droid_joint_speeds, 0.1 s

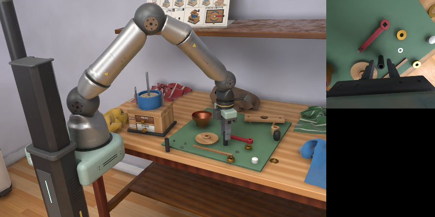R joints 66 40 18 103 -17 40 5, 359 -413 58, 0 0 -100, -70 -72 0, 34. Torso joints 511. Base. Camera -669 -827 649, 76 52 -39, 53 -84 -8

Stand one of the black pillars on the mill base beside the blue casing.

[0.00, 0.00, 0.00, 0.00, 0.00, 0.00, 0.00, 0.69, 0.000, 0.000, 0.000, 0.00]
